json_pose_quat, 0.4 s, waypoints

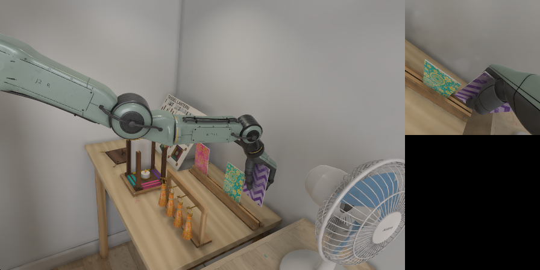R 762 402 145, -8 -7 -99, 72 69 -10, 0, tips 20 44 148, 27 63 150, 6 63 150, -16 61 145. Base. Camera 672 -430 660, -12 91 -39, 98 18 10
{"arm": {"position": [0.762, 0.402, 0.145], "rotation": [0.022, -0.391, -0.919, 0.047], "gripper": 0.000, "thumb": [0.020, 0.044, 0.148], "index": [0.027, 0.063, 0.150], "middle": [0.006, 0.063, 0.150], "ring": [-0.016, 0.061, 0.145]}, "base": [0.000, 0.000, 0.000]}

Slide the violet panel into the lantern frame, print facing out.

{"arm": {"position": [0.762, 0.402, 0.242], "thumb": [0.020, 0.051, 0.147], "index": [0.026, 0.060, 0.148], "middle": [0.006, 0.060, 0.149]}}
